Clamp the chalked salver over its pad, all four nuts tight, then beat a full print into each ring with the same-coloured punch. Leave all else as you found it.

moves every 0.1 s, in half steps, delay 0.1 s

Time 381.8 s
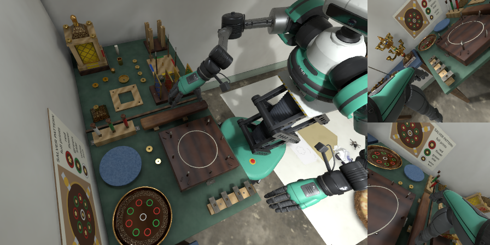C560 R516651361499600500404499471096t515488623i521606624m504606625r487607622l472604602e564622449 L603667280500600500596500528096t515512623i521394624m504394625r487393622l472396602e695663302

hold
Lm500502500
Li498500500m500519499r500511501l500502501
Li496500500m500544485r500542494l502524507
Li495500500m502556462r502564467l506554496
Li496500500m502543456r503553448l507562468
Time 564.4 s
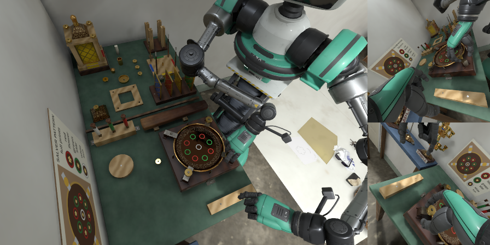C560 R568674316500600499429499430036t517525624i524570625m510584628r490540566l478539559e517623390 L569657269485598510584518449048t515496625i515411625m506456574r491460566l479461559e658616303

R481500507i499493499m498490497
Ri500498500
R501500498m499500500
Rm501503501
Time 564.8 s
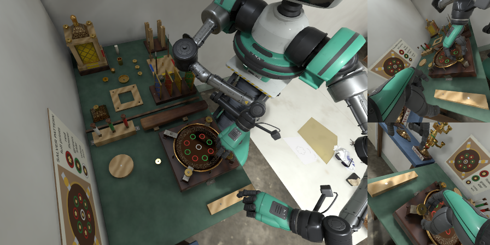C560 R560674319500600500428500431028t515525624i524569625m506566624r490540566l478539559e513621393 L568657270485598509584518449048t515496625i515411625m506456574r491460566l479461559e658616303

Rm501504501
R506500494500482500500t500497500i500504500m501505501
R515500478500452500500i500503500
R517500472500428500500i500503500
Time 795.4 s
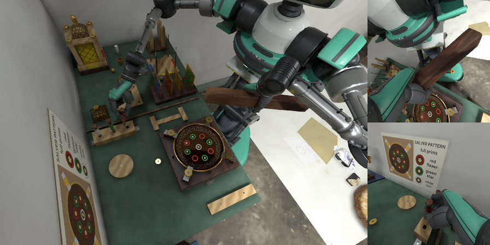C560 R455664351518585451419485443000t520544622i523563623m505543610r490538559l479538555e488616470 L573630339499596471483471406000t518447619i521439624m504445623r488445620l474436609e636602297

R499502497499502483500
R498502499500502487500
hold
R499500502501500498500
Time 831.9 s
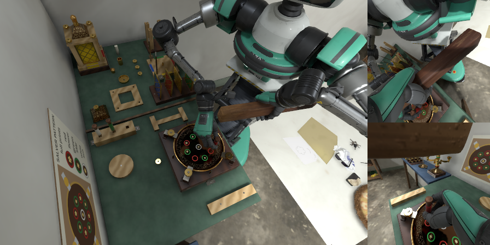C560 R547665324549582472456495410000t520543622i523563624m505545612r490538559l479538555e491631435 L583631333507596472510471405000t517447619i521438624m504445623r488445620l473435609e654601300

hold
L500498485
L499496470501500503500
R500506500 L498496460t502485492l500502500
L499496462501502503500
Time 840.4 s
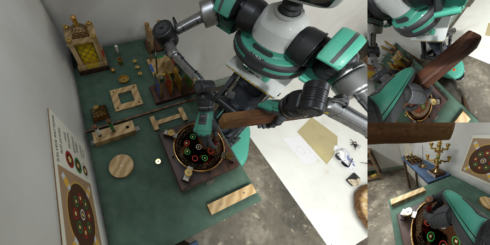C560 R547665325550582472456495410000t521544622i523564624m505545613r490538559l479538555e491631435 L583630326505596472510472405000t517447619i521438624m504445623r488445620l473436609e657601300

hold
L500496500
L499520504
L500640513
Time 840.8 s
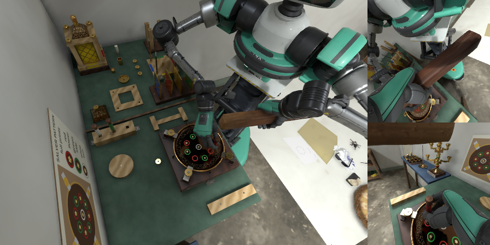C560 R547665324549582472456495410000t521544622i523564624m505545613r490538559l479538555e491631435 L583631325506596472510472405000t517447619i521438624m504445623r488445620l473436609e657601300

L508728521
L506564506e517512505
L496330486e475450488
L492294485
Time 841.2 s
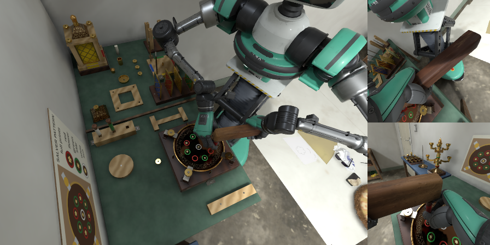C560 R547665324549582472456495410000t521544622i523564624m505545613r490538559l479538555e491631435 L583650327506596472510472405000t517447619i521438624m504445623r488445620l473435609e660608302

L499406497
L503486499
R503506499
hold
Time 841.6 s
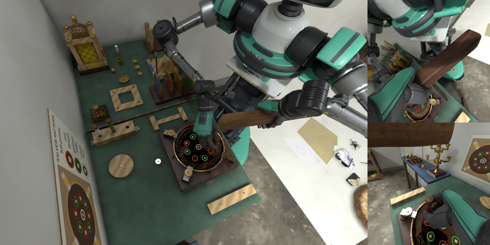C560 R547665324550582472456495410000t521544622i523564624m505545613r490538559l479538555e491631435 L583631325506596472510472405000t517447619i521438624m504445623r488445620l473435609e657601300

hold
R499504502 L500640515
L505738523
L508578509e517518507
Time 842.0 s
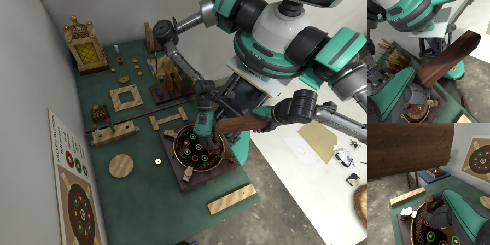C560 R547665325550582472456495410000t521544622i523564624m505545613r490538559l479538555e491631435 L583648327506596472510472405000t517447619i521438624m504445623r488445620l473435609e658604301

L497330491e475456488
L493294517e461444483
L499408556
L499486548
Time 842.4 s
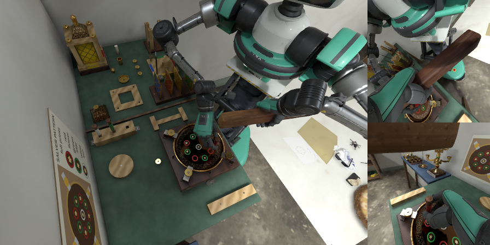C560 R547665324549582472456495410000t521544622i523564624m505545613r490538559l479538555e491631435 L583631329505596472510472405000t517447619i521438624m504445623r488445620l473435609e657602300

L500498519
hold
hold
R497494501 L490496497
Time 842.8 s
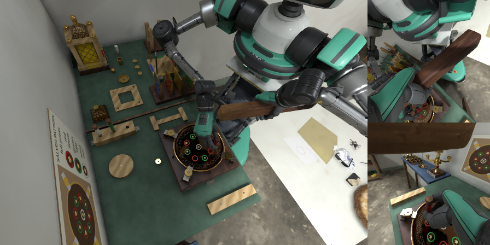C560 R547665324549582472456495410000t521544622i523564624m505545613r490538559l479538555e491631435 L583631334506596472510472405000t517447619i521438624m504445623r488445620l473435609e654601300

R492486498 L480496491
R469484484 L462496482
R444490472 L448498473
R429494467502500501500 L438498470501500498500
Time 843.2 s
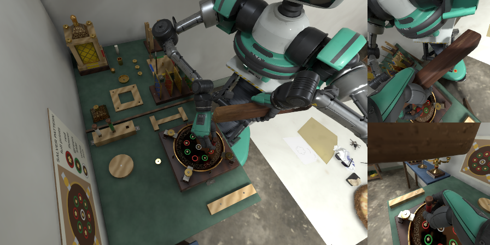C560 R543663322549582472456496410000t521544622i523564624m504545613r490538559l479538555e491630434 L578631331506596472510472405000t517447619i521438624m504445623r488445620l473435609e650602299

R430498469e493474489 L440498471
R448500477 L455496477
R471504487 L473496487
R491504495
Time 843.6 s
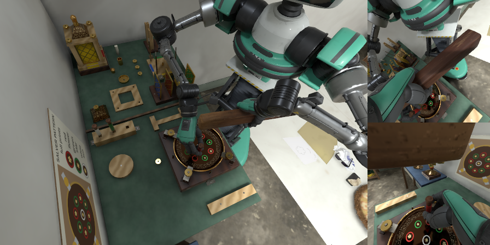C560 R531663316549583473457497410000t521544622i523564624m504545613r490538559l479538555e489625433 L567631325507596472509472404000t517447619i521438624m504445623r488445620l473435609e639603297

L498496499
hold
hold
hold
R501500504497500503500
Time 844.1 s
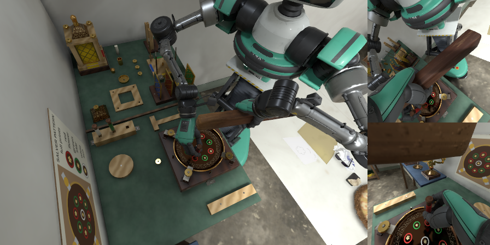C560 R530664316549583473456496410000t521544622i523564624m504545613r490538559l479538555e489625432 L566631325507596472509472405000t517447619i521438624m504445623r488445620l473435609e638603297

R501502504492500504500
R501504504
R499504502
R499504502
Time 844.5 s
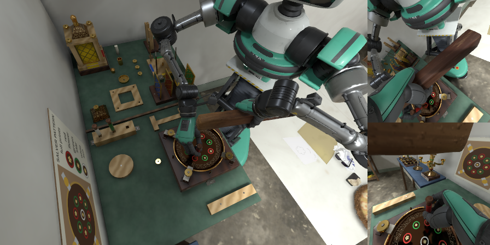C560 R530665316548583470457493410000t521544622i523564624m504545613r490538559l479538555e490626434 L566631325507596472509472405000t517447619i521438624m504445623r488445620l473435609e638603297

R500504500
R500504500
hold
R501506503
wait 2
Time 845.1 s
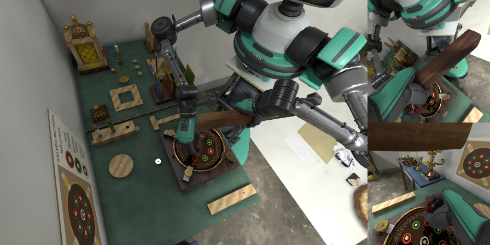C560 R530665316548582470457492410000t521544622i523564624m505545613r490538559l479538555e490627434 L566631325507596472509471405000t517447619i521438624m504445623r488445620l473435609e638603297

hold
L498500487502500501500
L496504472503500499500
L498508461
L497508463
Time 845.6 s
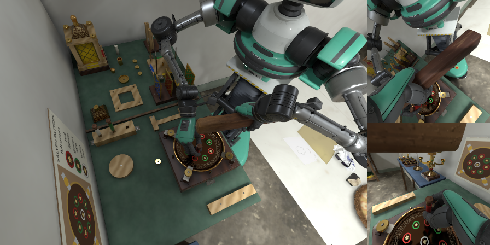C560 R530665316548582470457492410000t521544622i523564624m505545613r490538559l479538555e490627434 L566632321508596473509472404000t517447619i521438624m504445623r488445620l473435609e638603297

L497504476
L500522494
L502640513e525542506
L507728523e530570512
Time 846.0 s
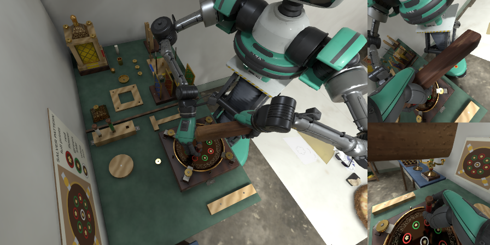C560 R530665316548583470457492410000t521544622i523564624m505545613r490538559l479538555e490627434 L565637317507596473509472404000t517447619i521438624m504445623r488445620l473435609e639604297

L506566508e511520504
L496330486e475446492
L493294483e469432490
L499406497t501484491l500503499e480468496
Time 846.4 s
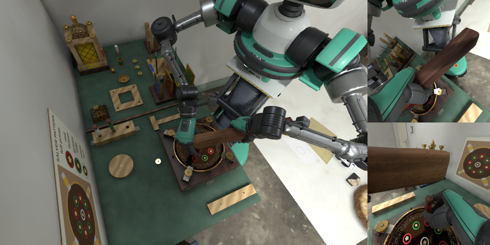C560 R530665316548583470457492410000t521545622i523564624m505545613r490538559l479538555e490627434 L565637317506596473509472404000t517448620i521438624m504445623r488445620l473435609e641607298

hold
hold
L501496498
hold
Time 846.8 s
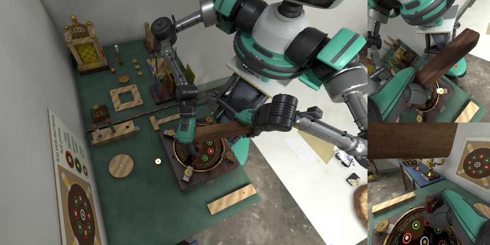C560 R530665316548582470457492410000t521545622i523564624m504545613r490538559l479538555e490627434 L565633317508596473509472404000t517447619i521438624m504445623r488445620l472436609e639603297

L499572508
L504712520e530572512
L507670517501500498500e527554508
L502432494e495474496
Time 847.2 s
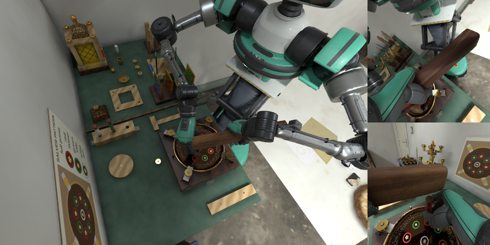C560 R530665316548582470456492410000t521545622i523564624m504545613r490538559l479538555e490627434 L566659320509596473509473404000t517447619i521438624m504445623r488445620l473436609e641610298

R501506503t495494503m501492495 L493288481e468430490
Rt493496502m501492494 L496346492e475450494
Rt491499502m501492494
Rt491502500m499494496 L501496498
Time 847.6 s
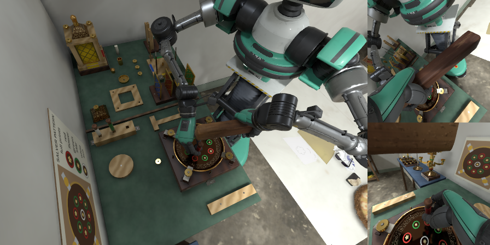C560 R530665316548582470457492410000t518537625i522558622m506537607r490538559l479538555e490627434 L565633317508596473509472404000t517447619i521438624m504445623r488445620l472436609e639603297

Rt492508498m499498500
Rt494513495m499502503
R499504502 L499496508
L498496533
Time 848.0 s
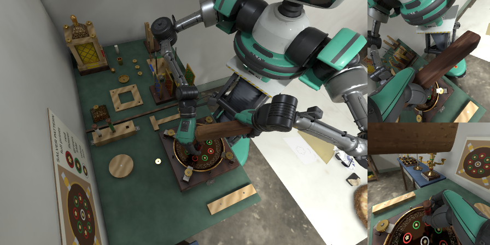C560 R530666316548582470457493410000t515534626i522556621m505535606r490538559l479538555e490627434 L565633317508596473509472404000t517447619i521438624m504445623r488445620l472436609e638603297

Rt504509497m501506504 L498496554
Rt506514495m501508506 L499498544
Rt508520492m500509507 L500498519
R500506500t505523490m499509508
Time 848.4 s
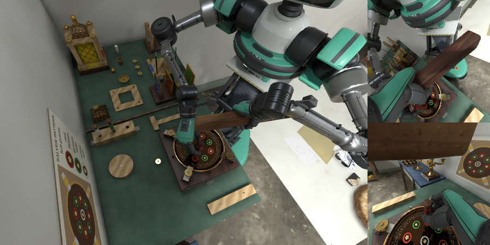C560 R530666316548582470457493410000t519537625i522558622m505538607r490538559l479538555e490627434 L565633325508596473509472404000t517447619i521438624m504445623r488445620l472436609e637603297

Rt502524489m500509508
Rt497524490m499508507 L500496500
hold
R501500503
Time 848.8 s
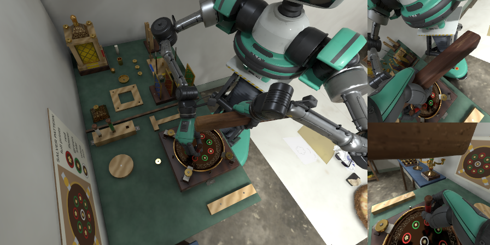C560 R530666316548583470456492410000t524543623i522562623m505543611r490538559l479538555e490627434 L565633325508596473509472404000t517447619i521438624m504445623r488445620l472436609e637604297

R501494503
R500492500
R500492500
hold
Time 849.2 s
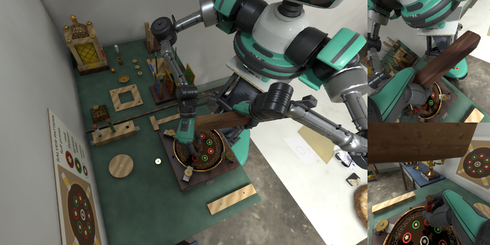C560 R530665316548583470456493410000t522544623i523564624m505545613r490538559l479538555e490627434 L565633325508596473509472404000t517447619i521438624m504445623r488445620l472436609e637604297

hold
hold
R500494500499500502500
R501492498498500506500
R501494498498500508500
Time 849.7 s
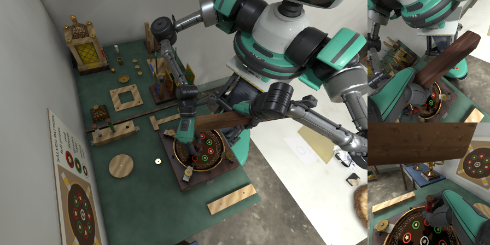C560 R530665316548583470456493410000t522544623i523564624m505545613r490538559l479538555e490627434 L565633325508596473509472404000t517447619i521438624m504445623r488445620l472436609e637604297

R501496498499500508500
Lt502485492i499514495l502501500
hold
hold
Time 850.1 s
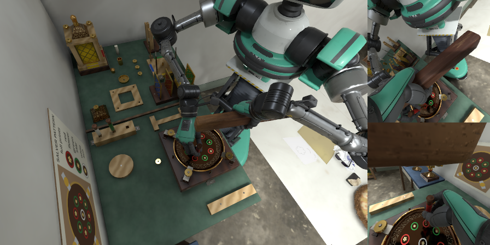C560 R530664316543585470457490410000t522544623i523564624m505545613r490538559l479538555e490627433 L565633325508596473509472404000t517447619i521438624m504445623r488445620l472436609e637604297

R500500500
R500502500
R500504500
R501506503
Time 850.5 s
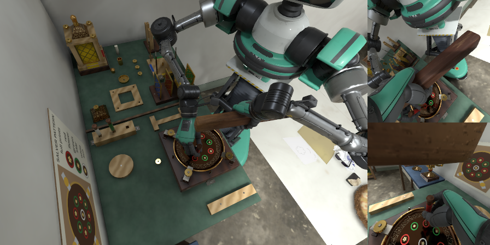C560 R530665316543585470457490410000t522544623i523564624m505545613r490538559l479538555e490627433 L565633325508596473509472404000t517447619i521439624m504445623r488445620l473436609e637604297

R501506503
R499506502 Li500513496l500501500
R500504500
R502506501
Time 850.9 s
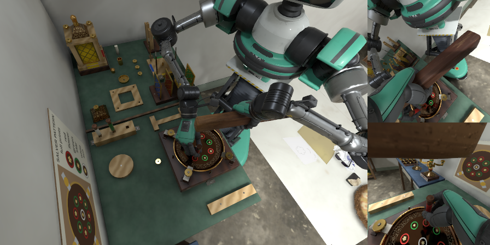C560 R529666316543585470457490410000t522544623i523564624m505545613r490538559l479538555e490627433 L565633325508596473509472404000t517447619i521439624m504445623r488445620l473435609e637604297

hold
hold
hold
hold
R499506502 L499498483
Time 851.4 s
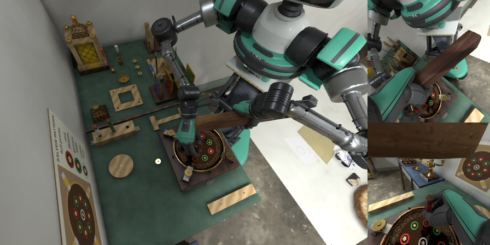C560 R530666316543585469457489410000t522545623i523564624m505545613r490538559l479538555e490628433 L565633325508596473509472404000t517447619i522438624m504445623r488445620l473435609e637604297

L498498468
L499498458
R500504500 L498496461
L500496475
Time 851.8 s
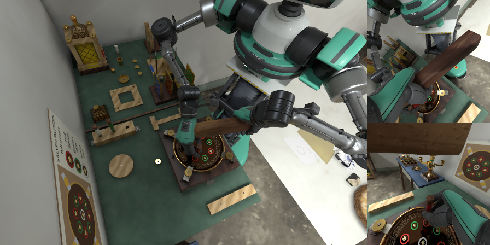C560 R530666316543585469457489410000t522545623i523564624m505545613r490538559l479538555e490628433 L565633318508596473509472404000t517447619i522438624m504445623r488445620l473435609e638604297

L501520492
L508642509e534542506
R501506503 L515728517e544568512
L508566507500500500500e516520503
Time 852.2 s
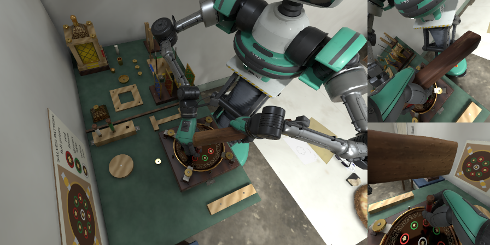C560 R529666316543585469457490410000t522545623i523564624m505545613r490538559l479538555e490628433 L566651318509596473509472404000t517447619i522438624m504445623r488445620l473435609e640607298

L490332491e471448491
L485296489e463434490
L494402500
R500504500
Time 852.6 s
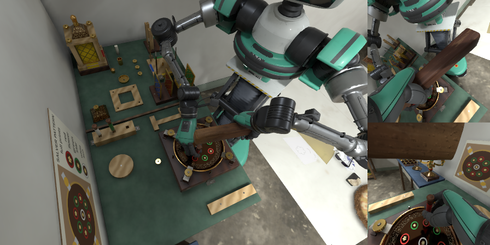C560 R530666316543585469457490410000t523546622i523564624m505545613r490538559l479538555e490628433 L565634316507596472510472405000t517448619i522439624m504445623r488445620l473435609e639604297

hold
hold
R499506502
L502574507
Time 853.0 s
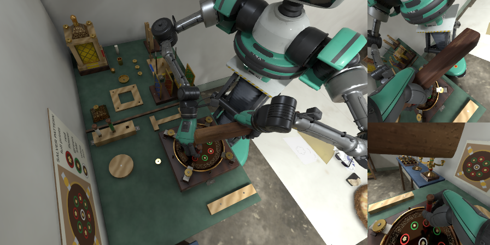C560 R530666315543585469457490410000t523546622i523564624m505545613r490538559l479538555e490628433 L565633316508596473509472404000t517448619i522439624m504445623r488445620l473435609e638603297

R499504502 L512712514e541570511
L515670511
R501506498 L499432496
Rt491491502m501492495 L485288487e461430490
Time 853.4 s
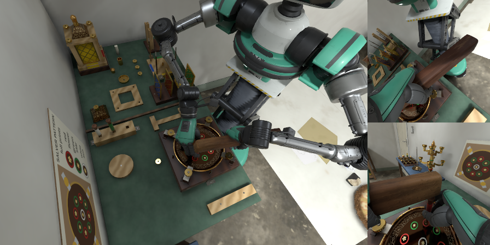C560 R530666315543585469457490410000t523546622i523564624m505545613r490538559l479538555e490628433 L567659318508596473510472404000t517447619i521438624m504445623r488445620l473436609e643612299

Rt487486503 L489346496
R499504504t482483502m501492494 L497454501
Rt484492500m499494496
R501502498t491503499m499499500
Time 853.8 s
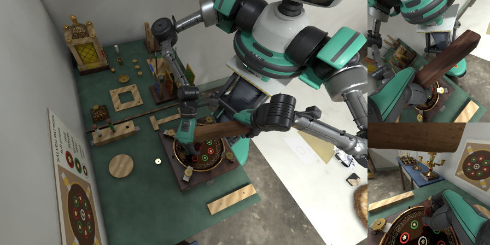C560 R530667316544585470457490410001t513529626i521554621m506536606r490538559l479538555e490628433 L564633317508596473509472405000t517447619i522438624m504445623r488445620l473435609e638603297

R501502498t504512498m499503503
R499502502t510515498i500496498m500506505
Rt514520496i500495498m500506505
Rt517527492
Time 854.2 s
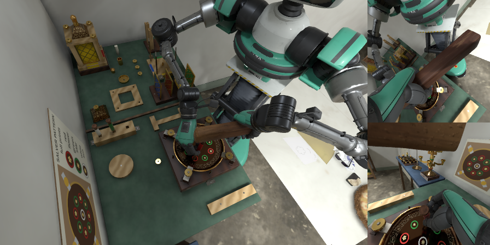C560 R529667316543585470457490410002t511529626i522552620m505539609r490538559l479538555e490628433 L565633316508596473509472405000t517447619i522438624m504445623r488445620l473435609e638603297

R503500499t517528490m501504503
Rt515529488i498492496m500501501
R502502501t509529487m500499499
R499502502t500527487m499496496
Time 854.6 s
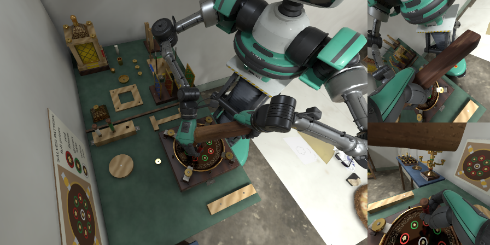C560 R530667315543585469457490410000t528539624i522558622m505542611r490538559l479538555e490628433 L565633316508596473509472405000t517447619i522438624m504445623r488445620l473435609e638603297

hold
Rt479491504m500500501
Rt478489505m501502504
Rt478489504 L502496507
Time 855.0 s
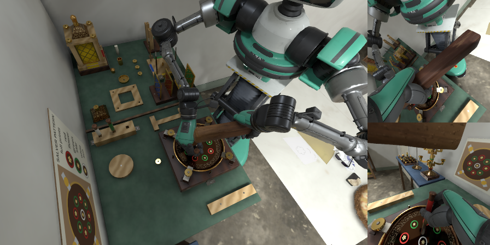C560 R529668316543585470457490410000t530542622i521556621m504537606r490538559l479538555e491628433 L564633316508596473509472405000t517447619i522438624m504445623r488445620l473435609e638603297

Rt481495501m501507507 L505496531
R499502502t486505498m499509508 L506498552
Rt490516496 L504498545
hold
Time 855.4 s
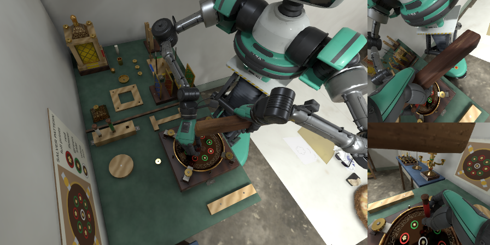C560 R530667316543585470457490410003t513529627i521555621m505537607r490538559l479538555e490628433 L565633323508596472509472405000t517447619i522438624m504445623r488445620l473435609e638603297

hold
Rt497520493m499503505
Rt497521492
Rt497523491
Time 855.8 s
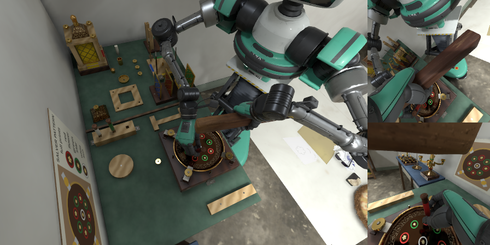C560 R530668316543585470457490410002t513532626i521558622m505539608r490538559l479538555e490628433 L566633324508596473509472405000t517447619i522438624m504445623r488445620l473435609e638604297

R502498501t499527489
R502488501t502531487
R502486501t503531487
hold
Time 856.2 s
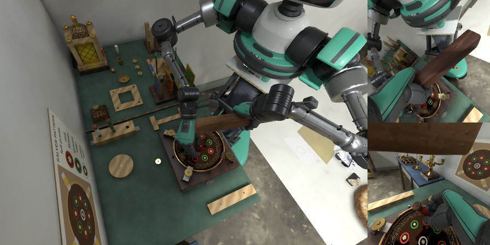C560 R530667316543585470457490410000t511534625i521557622m504541609r490538559l479538555e490628433 L565633324508596473509472404000t517447619i522438624m504445623r488445620l473435609e638604297

hold
hold
R500494500
R500490500501500496500
R498490499502500488500
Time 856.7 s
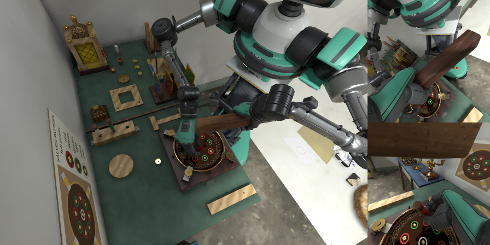C560 R530666316543585470457490410000t512535625i522557622m504541609r490538559l479538555e490628433 L565633324508596473509472404000t517447619i522438624m504445623r488445620l473435609e638604297

R496496499504500482500
R495500496505500477500
R495500496506500475500
R495500496507500473500
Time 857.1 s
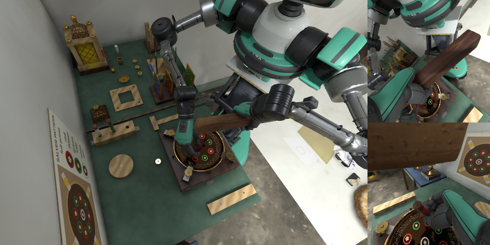C560 R529665315553580472456497410000t512535625i522557622m504541609r490538559l479538555e490627433 L565633324508596473509472404000t517447619i522438624m504445623r488445620l473435609e638604297

R497500497507500473500
R497502497508500473500
R496502499506500475500
R496500499506500475500
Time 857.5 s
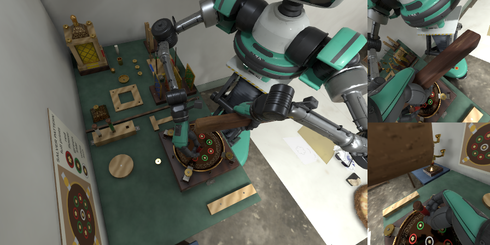C560 R529665314567570476457511410000t512535625i522557622m504541609r490538559l479538555e491628432 L565633324508596473509472404000t517447619i522438624m504445623r488445620l473435609e638604297

R497502497505500477500
R499500497505498483500
R498500499503500490500
R498498499501500496500
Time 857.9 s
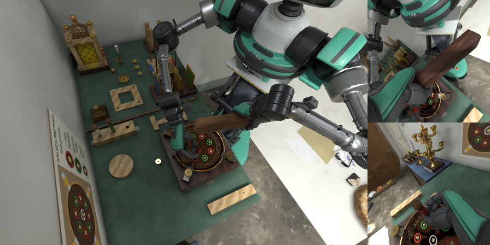C560 R529666314577560479459520411000t512535625i522557622m504541609r490538559l479538555e492630431 L565633324508596473509472404000t517447619i522438624m504445623r488445620l473435609e638604297

hold
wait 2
R501500503
R501502503
hold
